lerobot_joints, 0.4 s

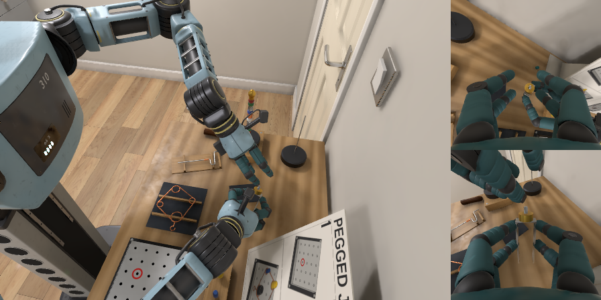R joints 42 48 -61 104 -100 33 -110, 526 -46 92, 40 75 -52, 85 -52 -10, 24, tips 19 -20 130, 19 20 131, -19 20 131, -19 -20 130. L joints 91 30 -98 107 -125 61 13, 543 1 159, 56 -26 -79, 12 -91 39, 33, tips 19 24 131, 19 -25 131, -19 -25 131, -19 25 131. Torso joints 705. Base. Camera 457 -400 699, 1 65 -76, 100 0 1
{"right_j1.pos": 41.9, "right_j2.pos": 47.8, "right_j3.pos": -60.6, "right_j4.pos": 104.1, "right_j5.pos": -99.6, "right_j6.pos": 32.7, "right_j7.pos": -109.6, "right_grip.pos": 22, "right_thumb_x.pos": 18.6, "right_thumb_y.pos": -20.1, "right_thumb_z.pos": 129.9, "right_index_x.pos": 18.6, "right_index_y.pos": 20.5, "right_index_z.pos": 130.6, "right_middle_x.pos": -18.6, "right_middle_y.pos": 20.4, "right_middle_z.pos": 130.5, "right_ring_x.pos": -18.6, "right_ring_y.pos": -20.2, "right_ring_z.pos": 130.4, "left_j1.pos": 91.3, "left_j2.pos": 29.7, "left_j3.pos": -98.3, "left_j4.pos": 106.9, "left_j5.pos": -125.1, "left_j6.pos": 61.1, "left_j7.pos": 12.7, "left_grip.pos": 30, "left_thumb_x.pos": 18.6, "left_thumb_y.pos": 24.3, "left_thumb_z.pos": 130.8, "left_index_x.pos": 18.6, "left_index_y.pos": -24.9, "left_index_z.pos": 131.3, "left_middle_x.pos": -18.6, "left_middle_y.pos": -24.7, "left_middle_z.pos": 131.0, "left_ring_x.pos": -18.6, "left_ring_y.pos": 24.6, "left_ring_z.pos": 130.6, "t1.pos": 704.9, "forward.pos": 0.0, "left.pos": 0.0, "turn_left.pos": 0.0}

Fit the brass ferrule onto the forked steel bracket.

{"right_j1.pos": 40.6, "right_j2.pos": 46.9, "right_j3.pos": -57.7, "right_j4.pos": 105.4, "right_j5.pos": -93.8, "right_j6.pos": 31.5, "right_j7.pos": -109.6, "right_grip.pos": 9, "right_thumb_x.pos": 18.6, "right_thumb_y.pos": 5.2, "right_thumb_z.pos": 118.8, "right_index_x.pos": 18.6, "right_index_y.pos": -21.2, "right_index_z.pos": 102.8, "right_middle_x.pos": -18.6, "right_middle_y.pos": -21.4, "right_middle_z.pos": 102.7, "right_ring_x.pos": -18.6, "right_ring_y.pos": 20.1, "right_ring_z.pos": 105.4, "left_j1.pos": 97.2, "left_j2.pos": 51.8, "left_j3.pos": -100.2, "left_j4.pos": 128.1, "left_j5.pos": -114.7, "left_j6.pos": 65.9, "left_j7.pos": -0.3, "left_grip.pos": 29, "left_thumb_x.pos": 18.6, "left_thumb_y.pos": 24.4, "left_thumb_z.pos": 130.8, "left_index_x.pos": 18.6, "left_index_y.pos": -25.0, "left_index_z.pos": 131.2, "left_middle_x.pos": -18.6, "left_middle_y.pos": -24.7, "left_middle_z.pos": 131.1, "left_ring_x.pos": -18.6, "left_ring_y.pos": 24.5, "left_ring_z.pos": 130.7, "t1.pos": 704.2, "forward.pos": -0.1, "left.pos": 0.1, "turn_left.pos": 0.0}
